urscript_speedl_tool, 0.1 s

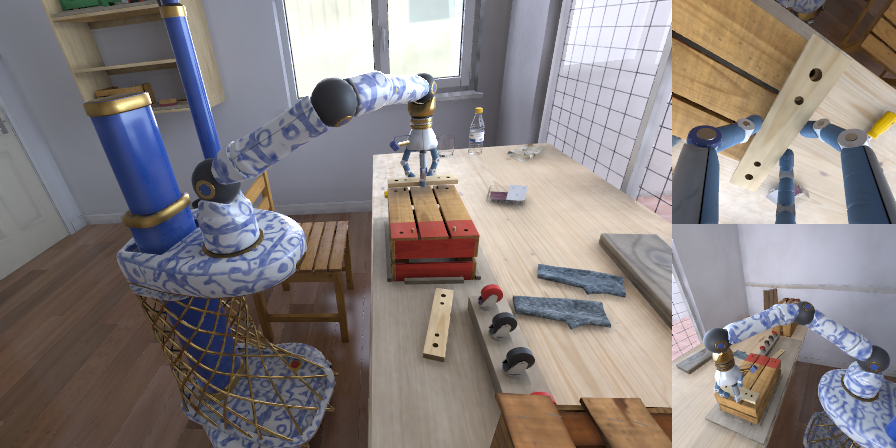R 214 399 980, 0 100 -1, 10 1 99, 43, tips 0 -35 147, 21 16 145, -21 16 145. Base. Camera 1333, -5 48 88, 99 10 0

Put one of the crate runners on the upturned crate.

speedl(in_tool([0.000, 0.000, 0.000, 0.00, 0.00, 0.00]), a=5)
rq_move(205)
set_thumb([0.000, 0.000, 0.000])
set_index([0.000, 0.000, 0.000])
set_middle([0.000, 0.000, 0.000])
set_base([0.000, 0.000, 0.00])
